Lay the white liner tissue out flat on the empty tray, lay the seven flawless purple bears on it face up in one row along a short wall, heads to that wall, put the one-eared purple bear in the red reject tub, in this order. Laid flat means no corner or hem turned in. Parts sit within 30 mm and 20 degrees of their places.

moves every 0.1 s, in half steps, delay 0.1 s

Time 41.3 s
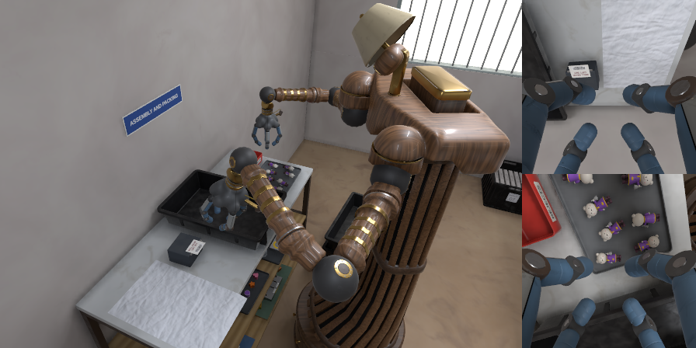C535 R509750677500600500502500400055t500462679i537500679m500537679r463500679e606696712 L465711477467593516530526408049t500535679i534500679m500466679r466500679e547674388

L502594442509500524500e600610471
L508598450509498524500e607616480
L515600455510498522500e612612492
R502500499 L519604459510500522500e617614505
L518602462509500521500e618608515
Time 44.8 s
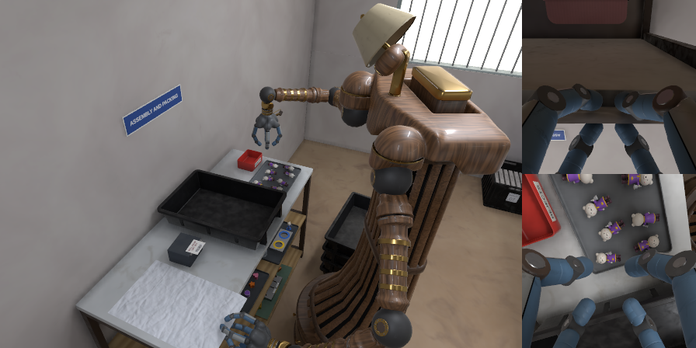C535 R509750677500600500502500400055t500462679i537500679m500537679r463500679e606696712 L468817444409500542470571436023t500521679i522500679m500478679r478500679e595736394

Lt500495497i492500496m500507496r508500496
Lt500497500i496500500m500504500r504500500
Lt500497499i497500499m500503499r503500499
Lt500496499i495500498m500505498r505500498
Lt500499501i499500501m500501501r501500501
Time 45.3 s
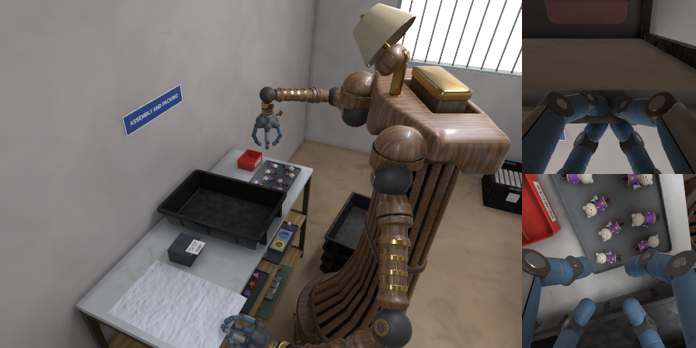C535 R509750677500600500502500400055t500462679i537500679m500537679r463500679e606696712 L468817444409500542470571436009t500514678i515500678m500485678r485500678e595736394

Lt500501501i500500501m500500501r500500501
Lt500498499i496500498m500504498r504500498
Lt500493496i489500494m500510494r511500494
Lt500492496m500511494r511500494
Lm500509496
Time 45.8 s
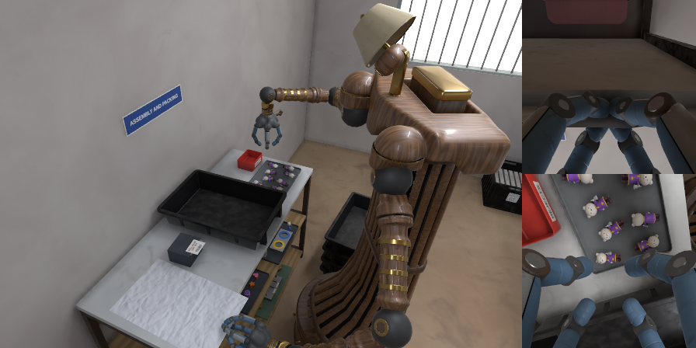C535 R509749677500600500502500400055t500462679i537500679m500537679r463500679e606696712 L468817444409500542470571436004t500512677i511501676m499488676r488499677e595736394

hold
hold
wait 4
L497484500497500493500e502476483
L494470502492500483500e512454467
L494454502487500474500e524438457
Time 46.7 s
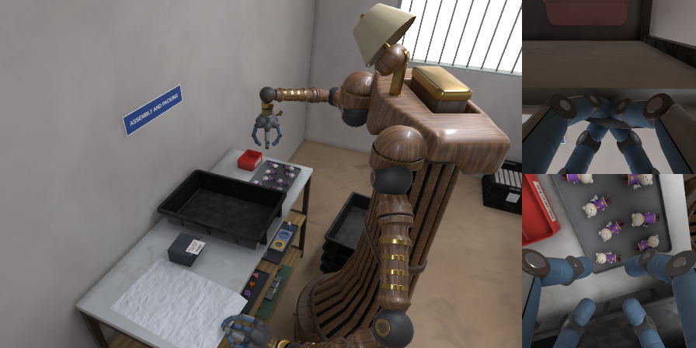C535 R509749677500600500502500400055t500462679i537500679m500537679r463500679e606696712 L468815444409505542473571435003t500511677i511501677m499489677r488499677e596735393

L493446503485500469500e533438458
L493442503485500466500e540450467
L492444506486500467500e547478485
L493450508487502472500
L493458508488502476500e559552535
